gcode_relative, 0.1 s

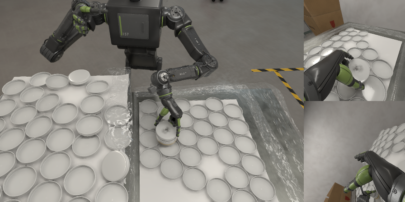R 411 -85 480, 44 89 15, 90 -44 -3, 96, tips 15 -12 123, 21 106 124, 4 106 125, -13 107 122, -28 104 102. L 613 226 93, 46 -21 -86, -42 -91 0, 64, tips 15 7 124, 15 -99 125, 6 -45 62, -10 -43 56, -22 -42 51. Camera 1166 217 880, -67 -7 -74, -11 99 1

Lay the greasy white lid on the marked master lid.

T2 G91 G1 X0.2 Y-0.4 Z-1.6 A0.0 B0.0 C0.0 S49.4
